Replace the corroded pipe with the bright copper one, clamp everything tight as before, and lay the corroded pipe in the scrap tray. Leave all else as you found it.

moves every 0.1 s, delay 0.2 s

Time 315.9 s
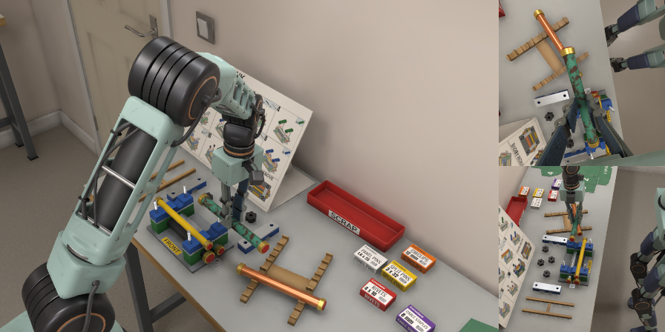C539 R496705456495600497427494432021e477582392

R553502504509499490500
R552503516507500492500
R548504525504500494500
R544504533503500496500
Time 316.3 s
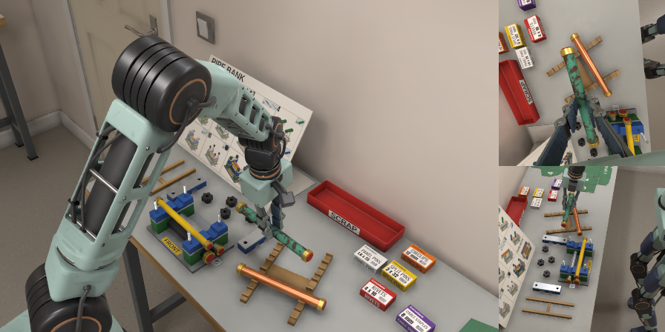C539 R515706451511599512429516432021e477579385

R542504536
R541504538502500498500
R541504538502500498500
R540504538502500498500
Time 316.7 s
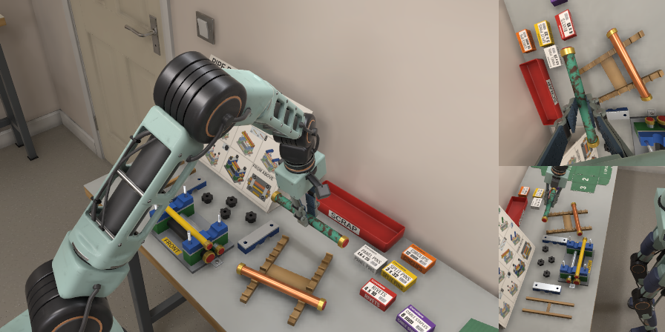C539 R538708464518597517430525433021e488589392

R540504538502500498500
R540505538502500498500
R537512536
R532523531502500498500
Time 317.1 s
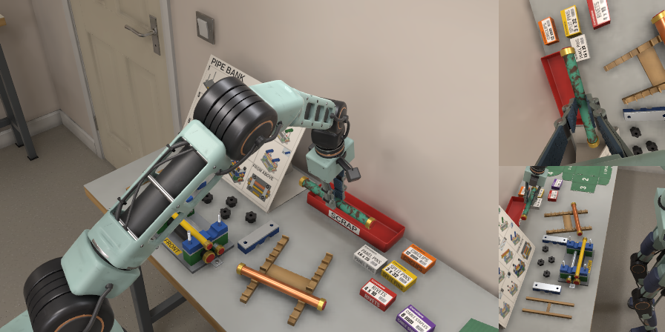C539 R556709480520596519431528433021e498604402

R523532523
R512534513
R503526505
R499511502
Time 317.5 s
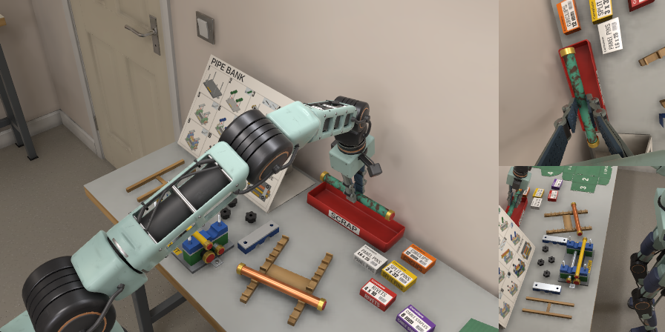C539 R570718493521596521431530433021e504624412

R499501500
hold
hold
R499510500
